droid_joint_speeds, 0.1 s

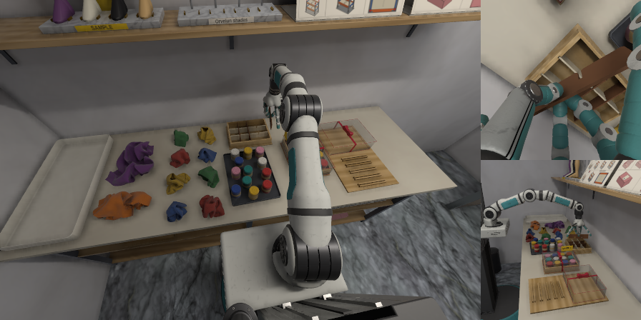R joints 10 59 48 0 69 -90, 783 -124 189, 4 -1 -100, 17 99 0, 3, tips 0 -9 147, 101 -33 138, 6 8 147, -7 7 147, -102 -33 138. Torso joints 737. Base. Camera 16 174 854, 58 -9 -81, -16 -99 0

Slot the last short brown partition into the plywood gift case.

[-0.21, 0.52, -0.67, -0.01, 0.13, -0.23, 1.00, 0.000, 0.000, 0.000, 0.000, 0.000, 0.000, 0.000, 0.000, 0.000, 0.000, 0.000, 0.000, 0.000, 0.000, 0.000, -0.001, 0.000, 0.000, 0.00]
